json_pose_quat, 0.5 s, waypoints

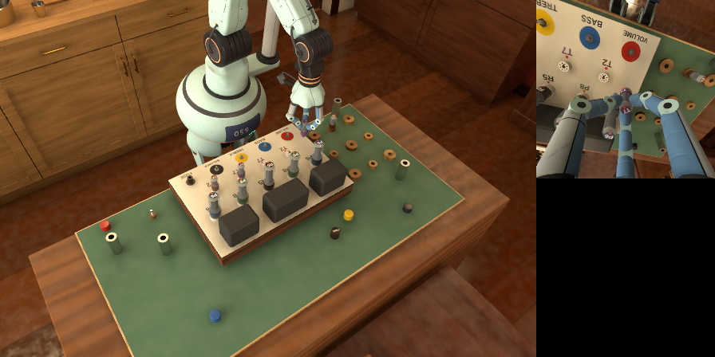R 340 33 170, 1 1 -100, 22 97 1, 12, tips 0 -13 144, 12 7 145, -13 8 145. Base. Camera 1014 -583 999, -52 38 -77, 57 82 3
{"arm": {"position": [0.340, 0.033, 0.170], "rotation": [0.003, 0.113, 0.994, 0.004], "gripper": 0.012, "thumb": [0.000, -0.013, 0.144], "index": [0.012, 0.007, 0.145], "middle": [-0.013, 0.008, 0.145]}, "base": [0.000, 0.000, 0.000]}

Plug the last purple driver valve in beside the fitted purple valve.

{"arm": {"position": [0.339, -0.077, 0.161], "rotation": [0.000, 0.458, 0.889, 0.000], "gripper": 0.033, "thumb": [0.000, 0.017, 0.123], "index": [-0.025, -0.014, 0.109], "middle": [0.025, -0.014, 0.109]}}
